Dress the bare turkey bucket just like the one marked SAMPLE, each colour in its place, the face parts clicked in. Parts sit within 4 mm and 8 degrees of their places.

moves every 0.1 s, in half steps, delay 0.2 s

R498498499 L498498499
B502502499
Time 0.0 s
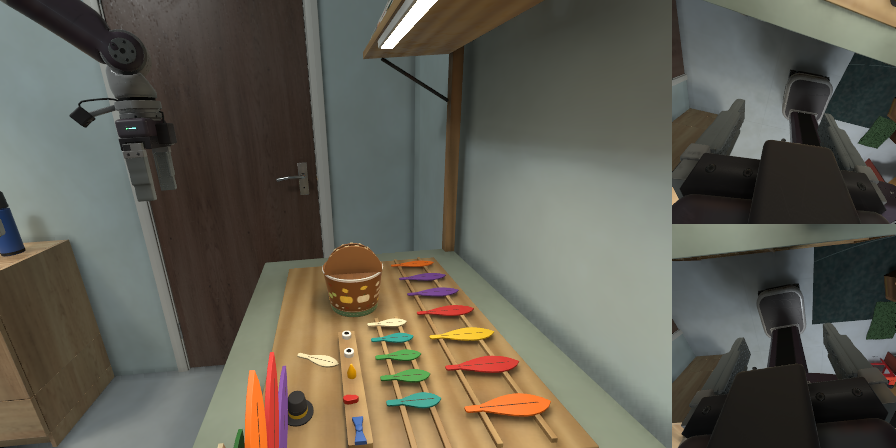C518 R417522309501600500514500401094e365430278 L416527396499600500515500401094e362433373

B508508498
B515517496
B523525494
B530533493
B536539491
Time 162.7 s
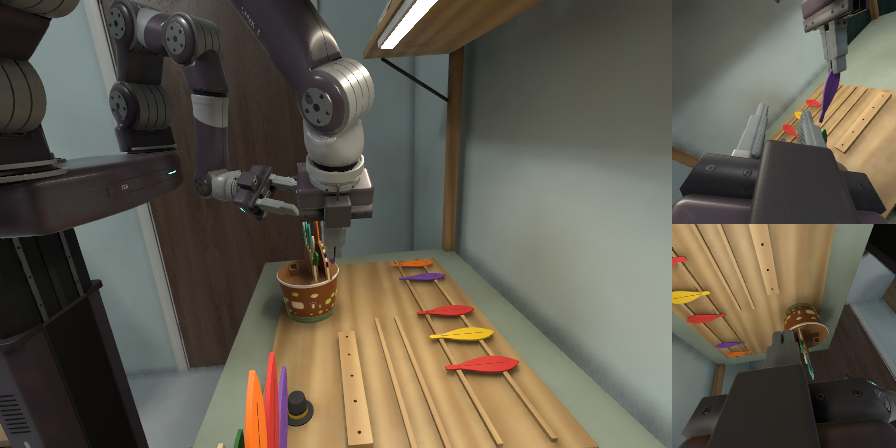C518 R499550364492591540401497487002e459444346 L483534401589515457459568439040e434457425

R495512528 L543490609483458535500
R496504509 L548504606480456538500
R498500500500500500500 L552524599478456540500
L550544590475458541500
L539570575473460543500
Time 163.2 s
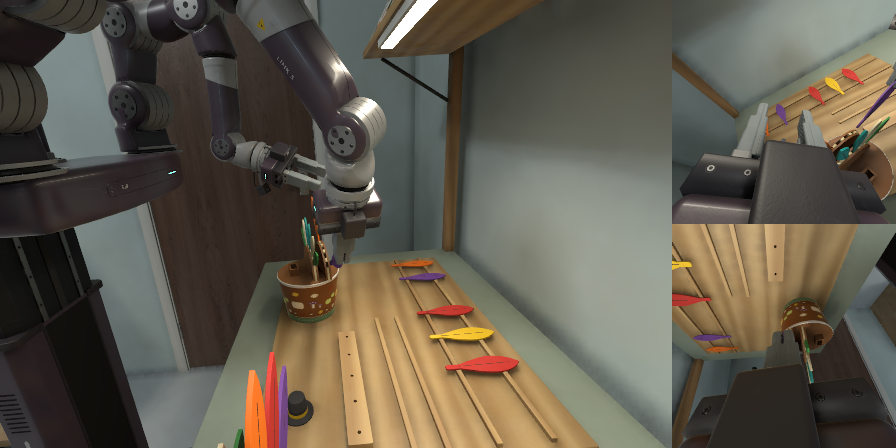C518 R500556375489591541403500475002e463450352 L493531431590540485466546418040e433439440

L527590560474464541500
L508602541478468538500
L493608529481470535500
L477608517482474533500
L469604509482478531500
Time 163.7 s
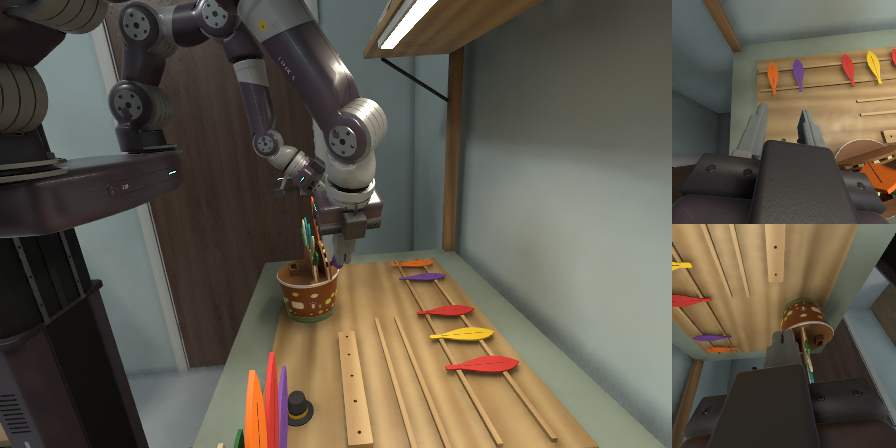C518 R501557375489591541403500475002e463451352 L503552449572570501486516402040e443444447

L470580505486480525500
L477554503489484520500
L485526501495490513500
L492508500
hold
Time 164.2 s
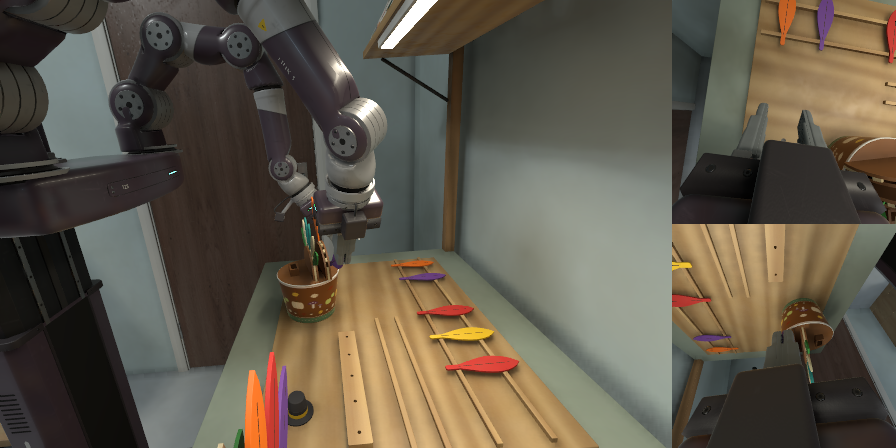C518 R501557375489591541403499475002e463450352 L497575451552585502503500400040e452458449

hold
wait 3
R499498498
hold
hold
hold
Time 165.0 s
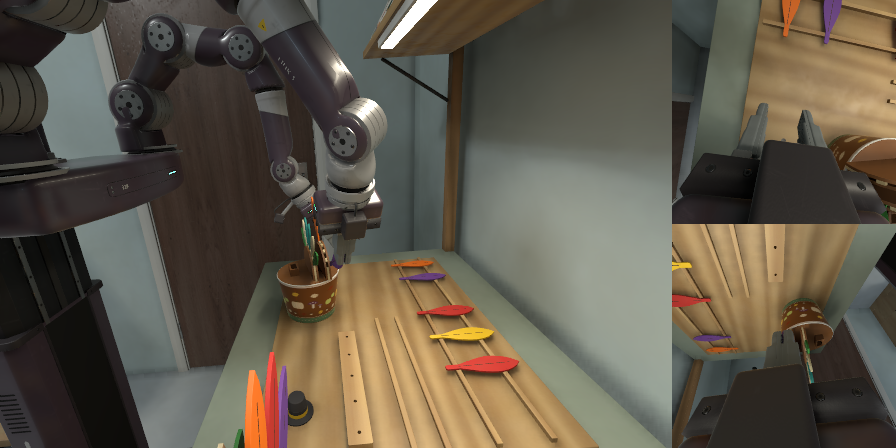C518 R501557375489591541403499475002e463451352 L496576451550587503505500400040e452459449

R494498501500500498509
R490498500
R488498499
R490500500
R493502502
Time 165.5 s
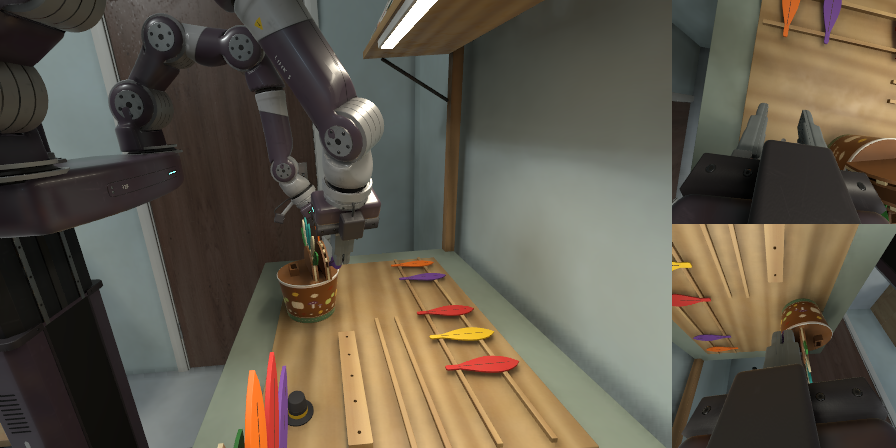C518 R500557374490591541403500475002e462450351 L496576451550587503505500400040e452459449

R495502505
R495502505
R497500505
R499500504500500498500
hold
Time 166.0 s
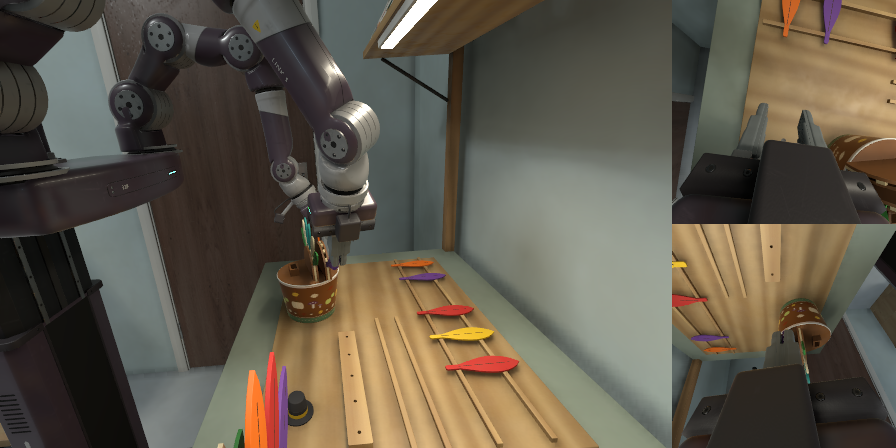C518 R499557375490591541403500475003e462450352 L496576451550587503505500400040e452459449

R500498502
R499498504
R497502505
R494504507
R494504507
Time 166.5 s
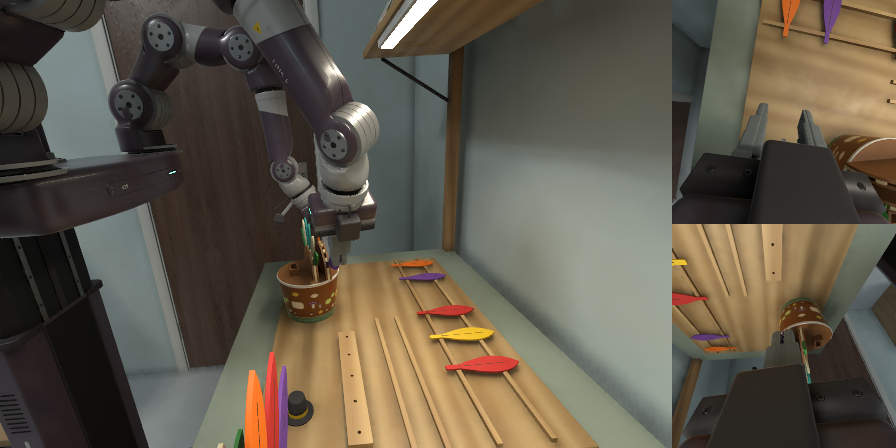C518 R499558376490591541403501475003e462450352 L496576451550587503505500400040e452459449

R494502509
R496504509
R496504509
R496502507
R497502505
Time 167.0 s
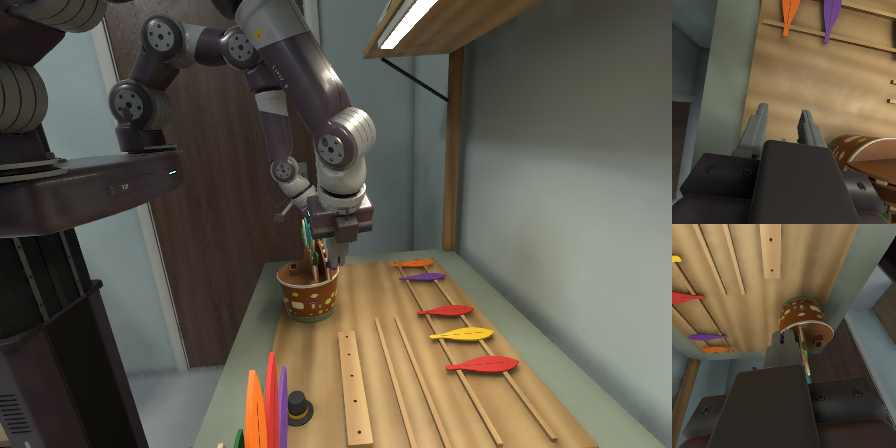C518 R498559378490591541403501475003e462451354 L496576451550587503505500400040e452459449

R497502505
hold
hold
hold
R496498499500500500510
R496498499500500500507
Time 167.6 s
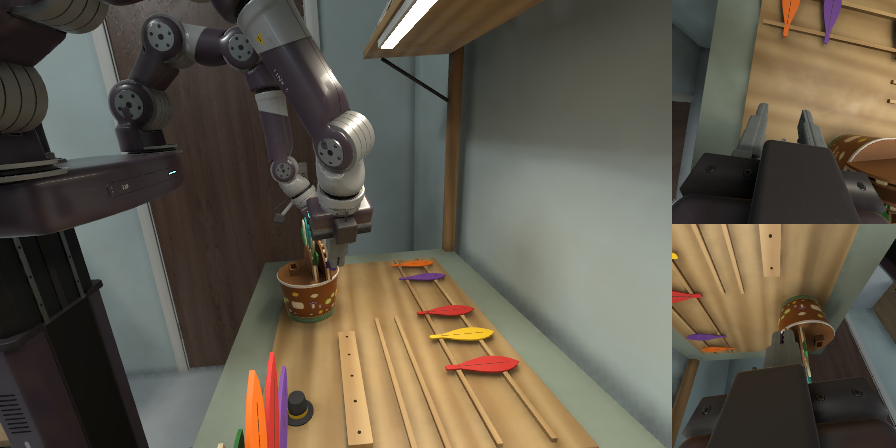C518 R498560380490591541403501475003e463451355 L496576451550587503505500400040e452459449

hold
hold
R499488496 L508498502498496500500
R501468486 L523498508494490501500
R500454473498490493515 L549496502492490500500
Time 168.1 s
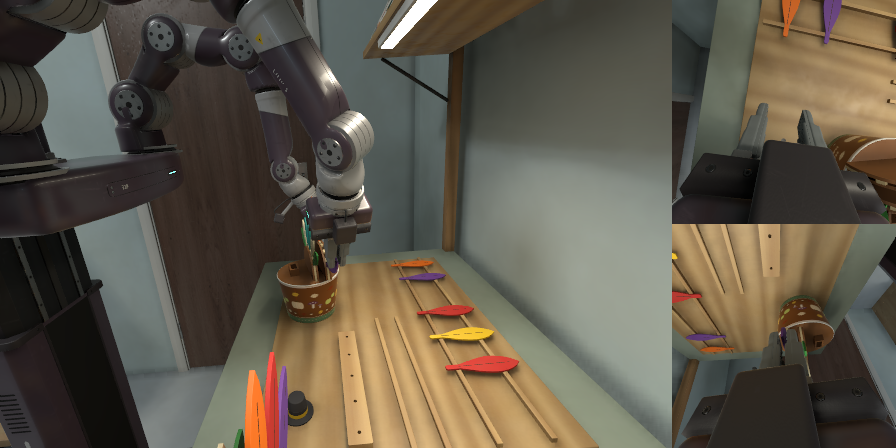C518 R498560380490591541403501475009e462451355 L496576451550587503505500400040e452459449

R493452459494472484500 L578492486494494501500
R483462444489458477500 L594488469494498501500
R471476431484450471500 L597486456494500501500
R461488423482446473500 L596488445496504501500
R456496417479444476500 L591490438496506499500
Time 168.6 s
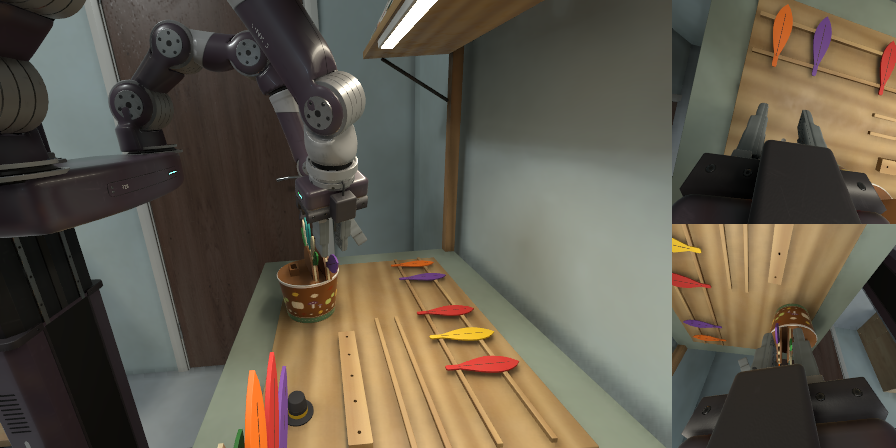C518 R496550369494594534412511454024e457442351 L515575448549587500511494401040e456461448

R455500415478444480500 L584494426496506499500
R452502416477444484500 L574500415496506499500
R454504419476442490500 L560508406500504500500
R458504426475442494500 L543516401504504499500
R466502444478448497500 L523526398507504498500
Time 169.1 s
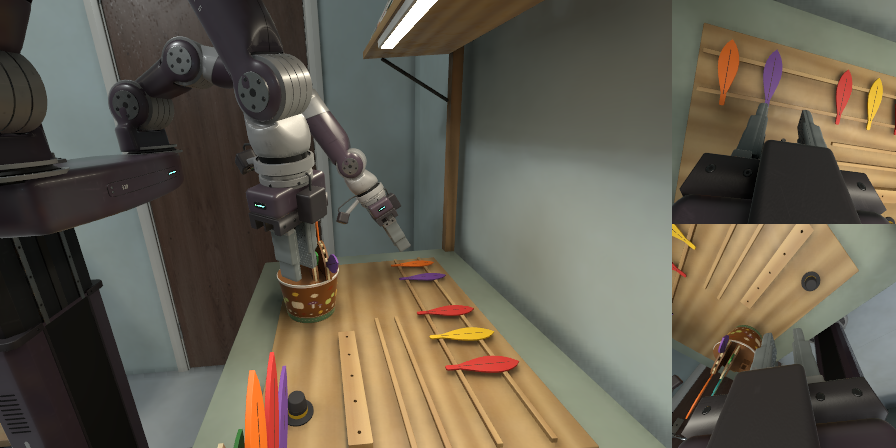C518 R485549347501599515449513415024e448433345 L538575429548588496507491401040e462472439

R477500468482460500500 L498536399507504496500
R489500487487474501500 L476546406505504495500
R495500497 L458554418503504497500
L459556439502502499500
L476550463505500497500
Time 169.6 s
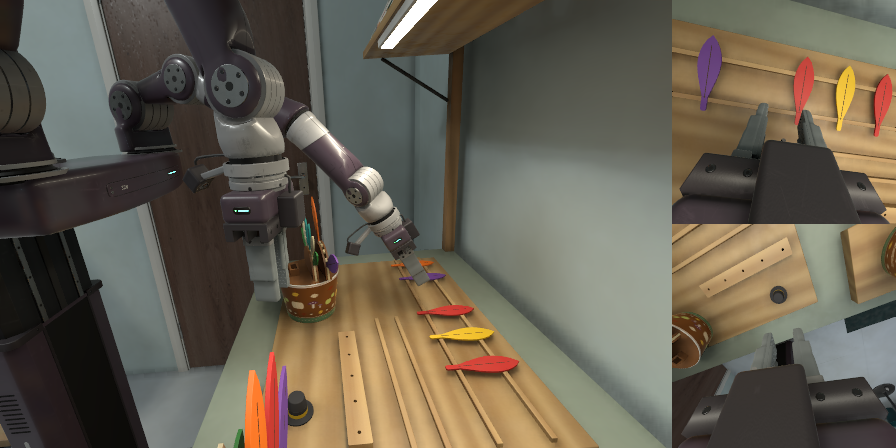C518 R479550337500600500483500402024e445431343 L540584404549587500505497400040e461490423

L493534486
L499516498
hold
hold
hold
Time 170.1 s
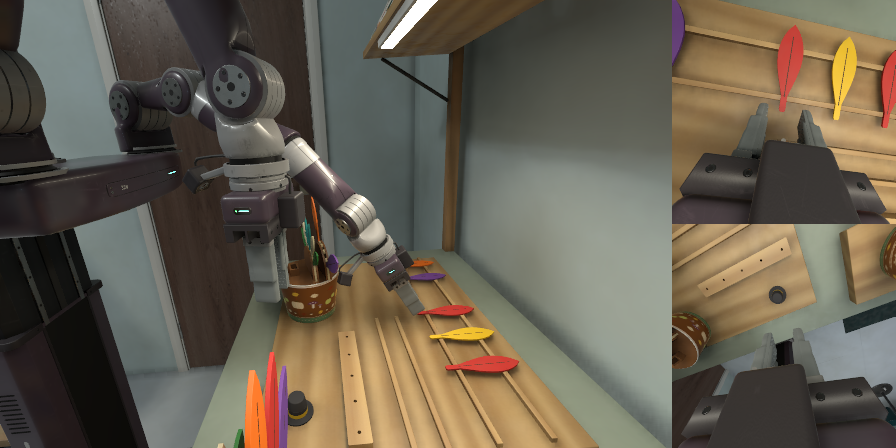C518 R479550337500600500483500402024e445431343 L537594397550587502505500400040e456502417

hold
hold
L496498501
L496498501500498500500
hold
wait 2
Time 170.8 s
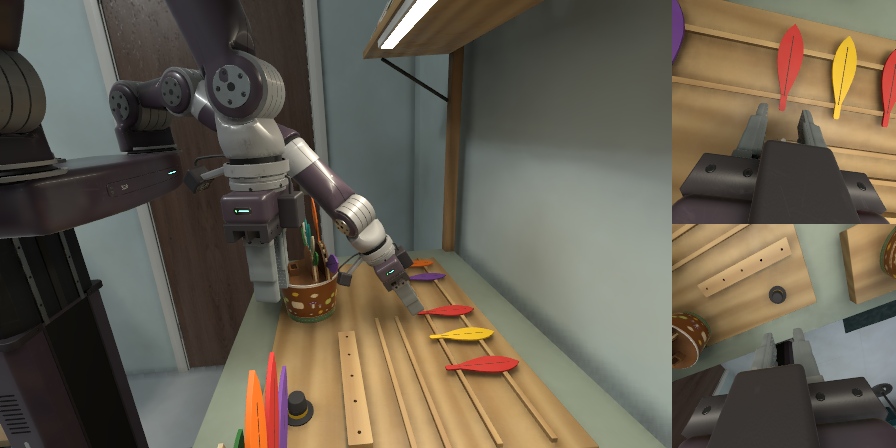C518 R479550337500600500483500402024e445431343 L536594397550587502505500400040e456502417

L501506504
L507516506
L507516504
L503508503
L501506502
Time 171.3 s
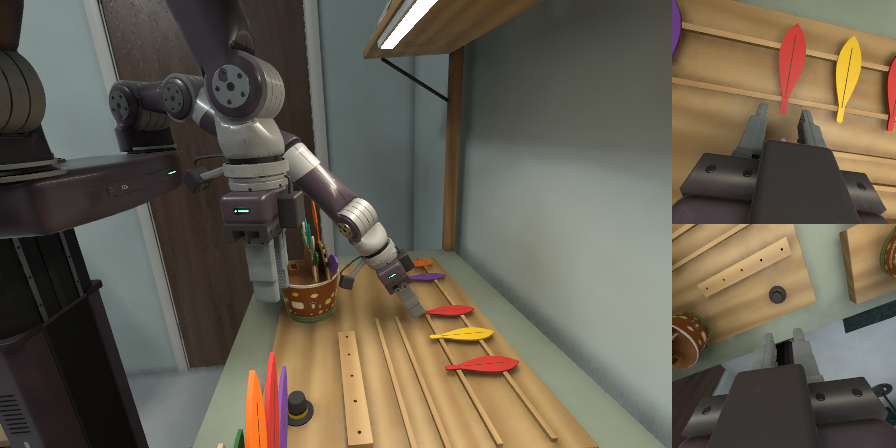C518 R479550337500600500483500402024e445431343 L538596397550587503505500400040e456505417

L501504502
L501506502
L501504502
hold
L500498502
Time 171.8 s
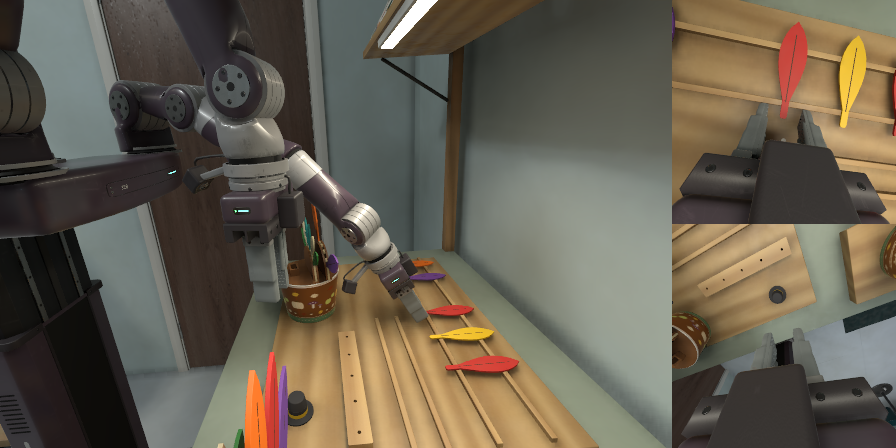C518 R479550337500600500483500402024e445431343 L539599397550587503505500400040e456510418

L498498501
hold
L495498503500500500460
hold
hold
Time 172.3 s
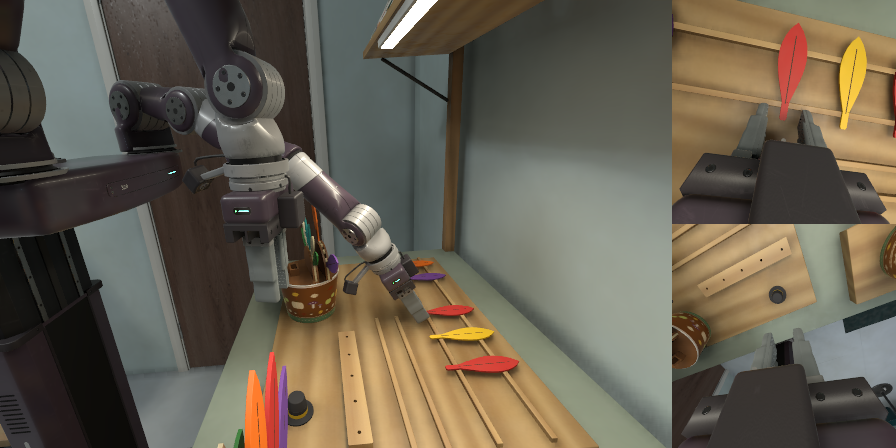C518 R479550337500600500483500402024e445431343 L539599397550587503505500400037e456511418

hold
R498496501502502500500 L498494501
R499494504504512499500 L498476501498500500500
R499492506509526498500 L498456500496504499500
R497482512516542500500 L499446498488516499500
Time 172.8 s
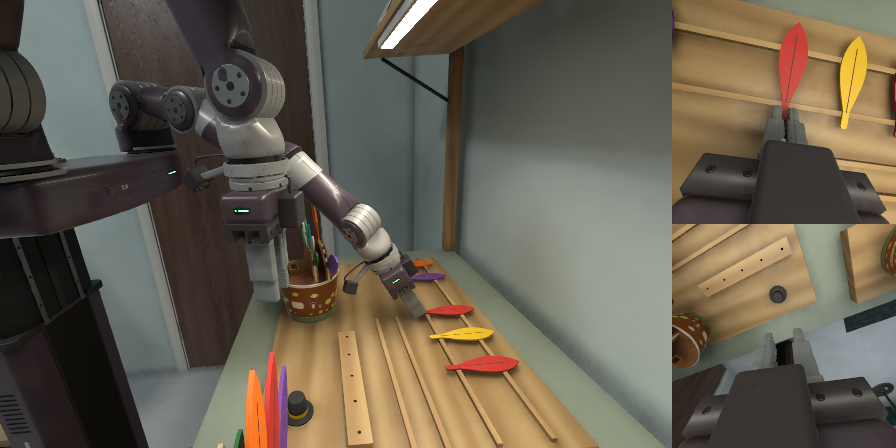C518 R479550337500600501481501402024e445431343 L539598397550587503505500400008e456510418

R498472518522554501500 L499442498481526495500
R500464525524560504500 L500422498484526490500
R500460527525562508500 L499402498494524484500
R500456527526560512500e492494492 L492388498501524480500e494388507
R500456527527558515500 L484386498506522477500e473400508
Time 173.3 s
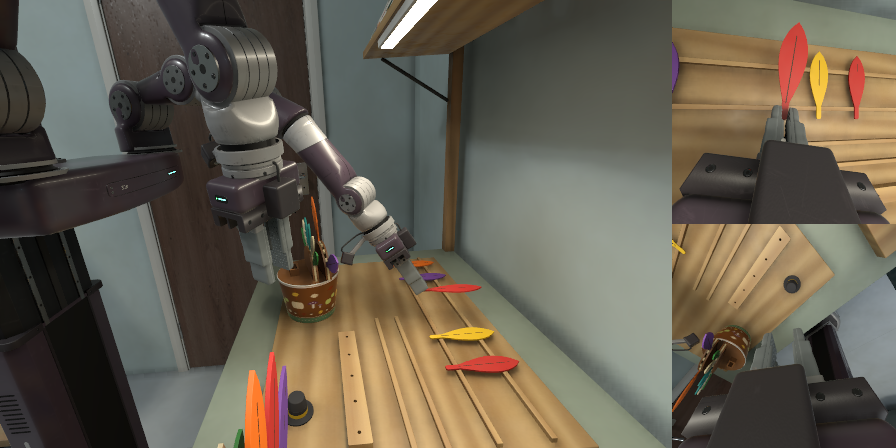C518 R479544341502598517440515421024e442428340 L540582396554583484488489401008e461489421

R500456527526558519500 L474384498509520473500
R499456529526558521500 L465390502511520470500
R500458527525556525500 L454398509514522466500
R500460527526554529500 L443404513515524463500
R498464524525552531500 L426420517518526459500
